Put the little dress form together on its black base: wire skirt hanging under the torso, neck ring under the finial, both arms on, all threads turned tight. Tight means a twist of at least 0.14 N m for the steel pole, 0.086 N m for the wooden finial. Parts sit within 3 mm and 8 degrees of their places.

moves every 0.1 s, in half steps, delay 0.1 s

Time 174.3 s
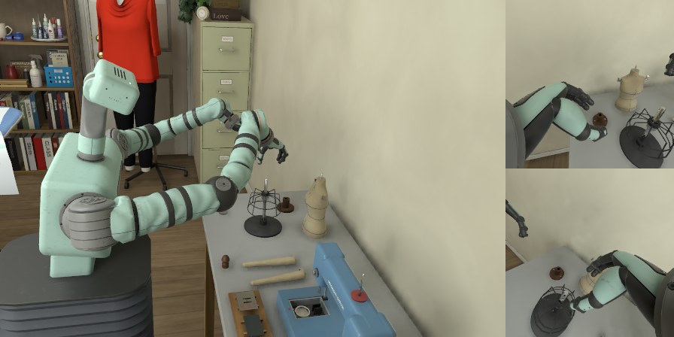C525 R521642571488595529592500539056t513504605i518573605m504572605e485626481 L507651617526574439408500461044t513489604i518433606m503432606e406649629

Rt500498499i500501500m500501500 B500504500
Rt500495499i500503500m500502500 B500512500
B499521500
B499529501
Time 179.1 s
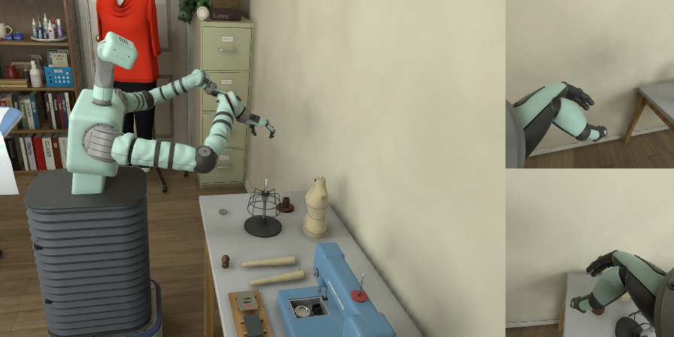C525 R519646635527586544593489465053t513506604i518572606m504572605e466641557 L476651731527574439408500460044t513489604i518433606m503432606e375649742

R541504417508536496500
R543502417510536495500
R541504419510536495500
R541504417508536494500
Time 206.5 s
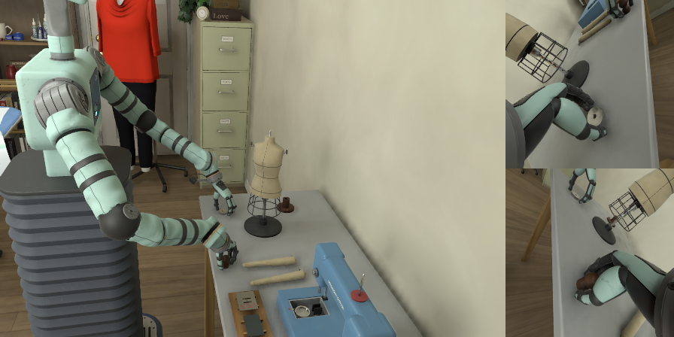C525 R490709517500600500553499585026t513520604i518559605m503557605e431631453 L482709596500600500415500553041t512488605i518432606m503436605e401637638

Rt500504500i500496500m500494500 Lt500495500i500505500m500505500
Rt500504500i500496500m500494500 Li500505500m500505500
Rt500499500i500496500 Lt500495500i500505500m500505500
Rt500502499i500499500m500499499 Lt500495500i500506500m500505500
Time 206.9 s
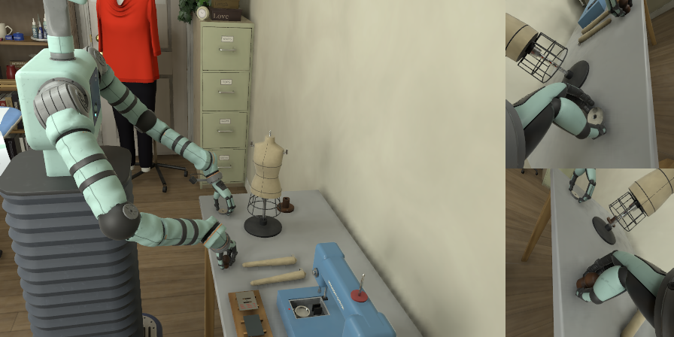C525 R490709517500600500553499585017t513523605i518554605m503551606e431631453 L482709596500600500415500553035t512486605i518434606m503442605e401637638

Rt500508498i500497499m500499498 Lt500499500i500506500m500499500
Rt501513496i500495498m500498498 Li500507500m500499500
Rt501512497 Li500507499
Ri499493498m501496499 Li500508499
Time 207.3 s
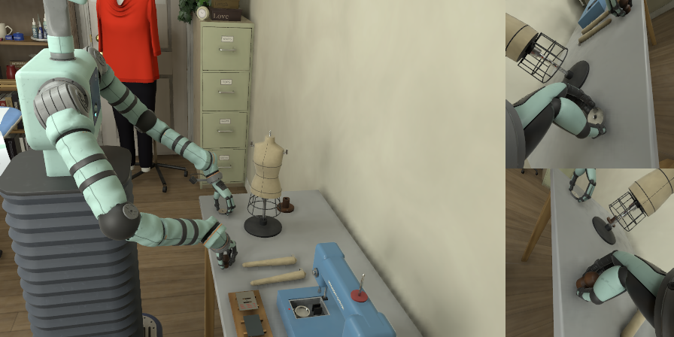C525 R490709517500600500553500585015t513524604i518554605m503550605e431631453 L482709596500600500415501553033t512486605i518438606m503443606e401637638

Ri499492498 Li500508499
Lt500498500i500501500m500501500
Rm500497499 Lt501493499i500502499m500503499
Lt501489498i500505499m500504499
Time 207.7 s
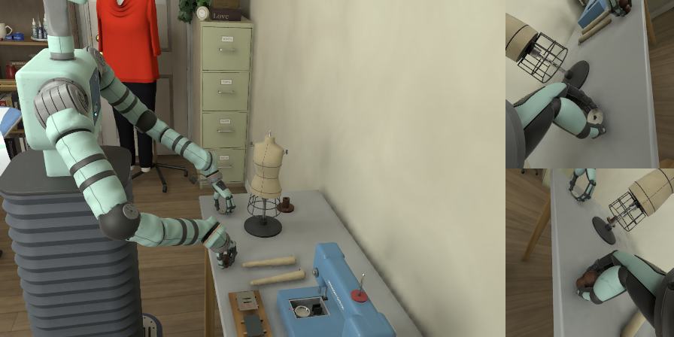C525 R490709517500600500553499585014t513525604i518554605m504549605e431631453 L482709596500600500415500553030t512485605i518443606m503442606e401637638

Lt501486497i500507498m500505498
hold
Li499508498m501505499
hold
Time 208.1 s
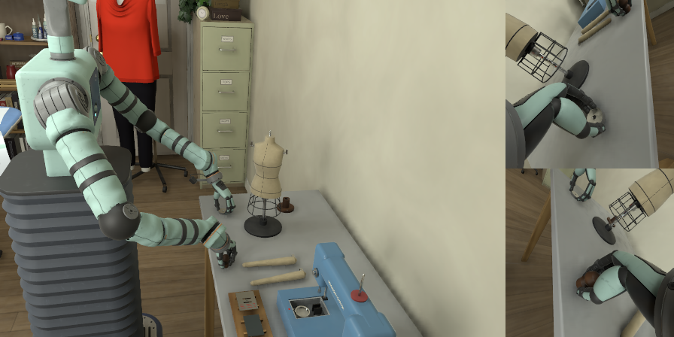C525 R490709517500600500553500585014t513525604i518554605m503549605e431631453 L482709597500600500415500553027t513483604i518444605m503443605e401637638

hold
hold
hold
hold
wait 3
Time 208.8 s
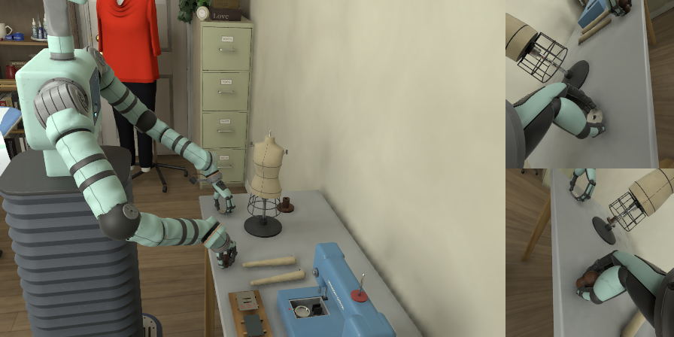C525 R490709517500600500553499585014t513525604i518554605m503549605e431631453 L482709597500600500415500553027t513483604i518444605m504443605e401637638

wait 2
R497474501 L496476501
R500448500 L496448501
R505432497 L497424501t500489498i500507498
R510422495 L497410501t500488498
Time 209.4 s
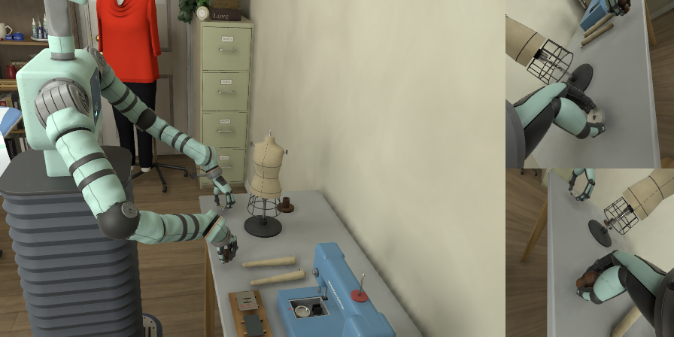C525 R490700517501600500553500585014t513525604i518554605m503549605e431627449 L482699597500600500415500553027t513483604i518444605m504443606e400636642

R525416489 L498400499
R539412483 L498394499
R546412481 L499392502
R550412482 L499390502e515468526
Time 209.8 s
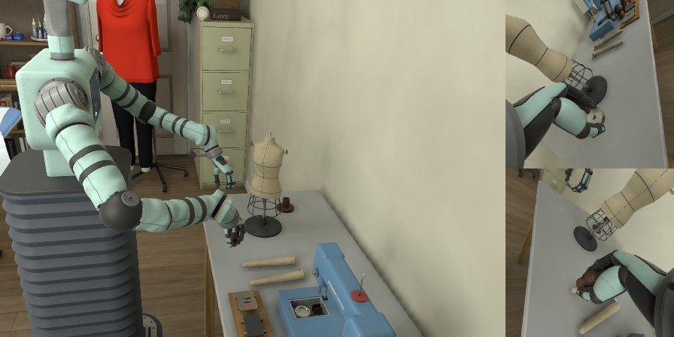C525 R497683514501600500553500585014t513525604i518554605m503549605e435619445 L482680597500600500415500553027t512483604i518444605m504443606e400631648

R549410484 L500388500
R547408490 L498390499
R544406499 L497390501
R543406512 L497388501
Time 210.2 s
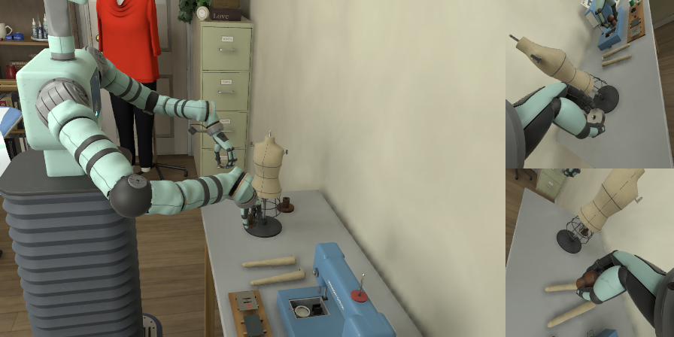C525 R508664511500600500553499585014t513525604i518554605m503549605e441609444 L482657597500600500415500553027t512483604i518444605m504443606e404623654

R541406524 L498388499
R537408535498500499500 L500390500
R533412546 L502390501
R530416552 L505390497t502487498m500506498
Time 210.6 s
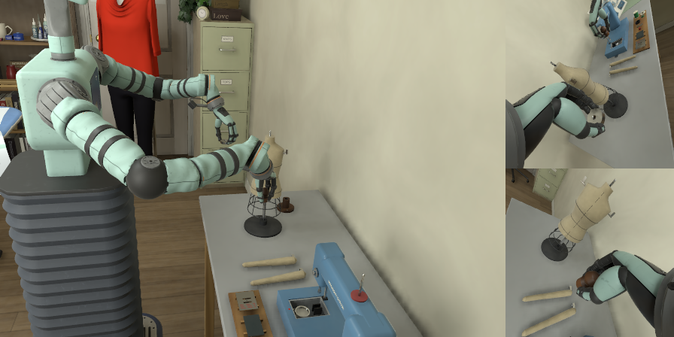C525 R517645517500600500553500585014t513525604i518554605m503549605e449600448 L482633596500600500415500553027t512483604i518444605m504443606e410611658

R525418559 L523400486
R522420564 L546414475t502489498i500506499m500505498
R523422566 L569440461t501491498i500505499m500504498e561464442
R523424564 L582468453e562480423
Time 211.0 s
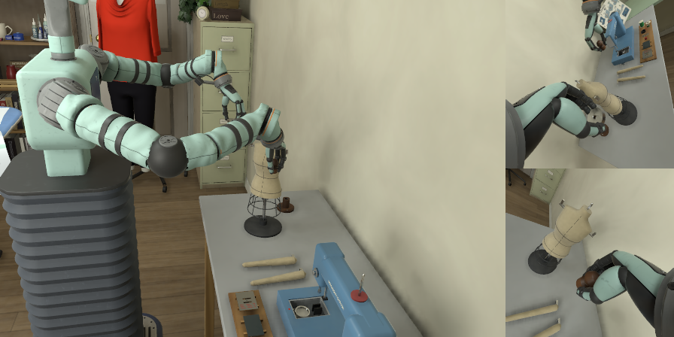C525 R523627530500600499553500585014t513525604i518554605m503549605e458592459 L490614593500600500415500553027t513483605i518444605m504443605e420596656

R519430559 L589488451t500489498i499506498
R516436554 L589496451t500488498i499507498m500505499
R510450541 L584496454t500487498
R504466527 L572498458
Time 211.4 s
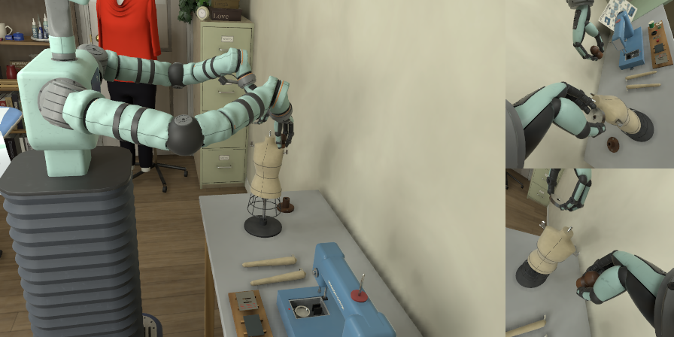C525 R528613543500600499553500585014t513525604i518554605m503549605e464584472 L510611582498600500416499554027t513483604i518444605m503443605e433591638

R500480515 L555498467m500505498
L535498477
L516498488
L503500499
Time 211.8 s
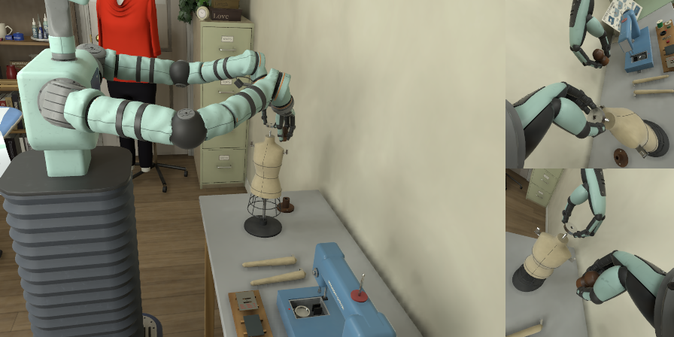C525 R529610545500600500553500585014t513525604i518554605m503549605e466582476 L521611576499600500416499554027t513483605i518444605m503444605e439586622

Lt500489498i500506499
R497496503t500509498i500491497m500498499 Lt500491498i500505499m501504499
hold
hold
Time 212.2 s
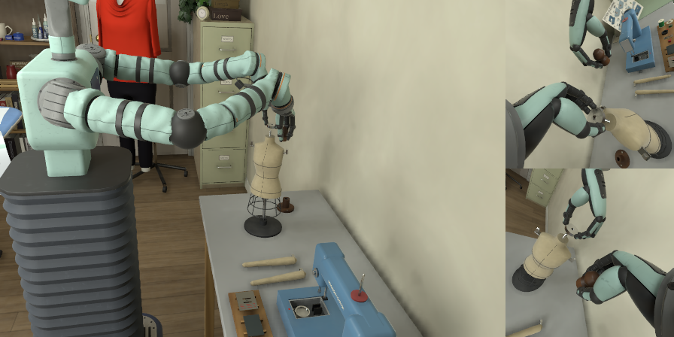C525 R529610545501600500553500585014t513524604i518553605m503549605e466582476 L521611576500600500415500553028t513484604i518444605m504443605e439586621

hold
hold
R496496501
hold
hold
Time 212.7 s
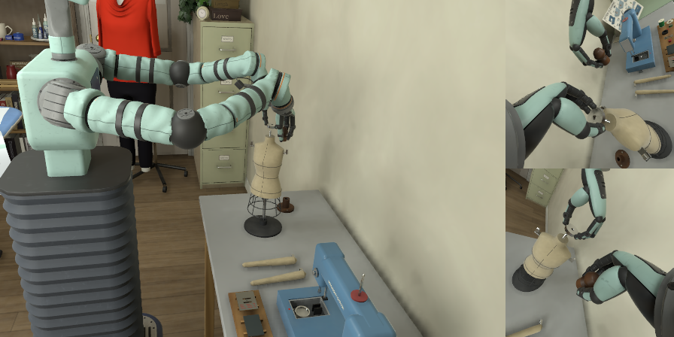C525 R529610545501600500553500585014t513524604i518553605m503549605e466582476 L521611576500600500415500553028t513484604i518444605m504443605e439586622

hold
Rt502511497 L496500501
L494502500
L494502500
L494502500503500499500
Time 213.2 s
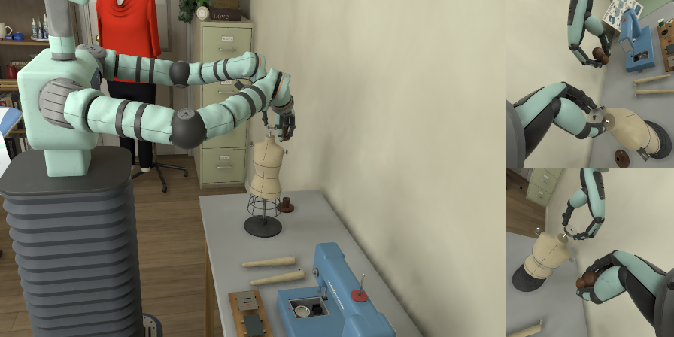C525 R529610545501600500553500585014t513524604i518553605m503549605e466582476 L521612576500600500415500553028t513484604i518444605m504443605e439586622

L492504499
L492504499
L496504501
L496504501
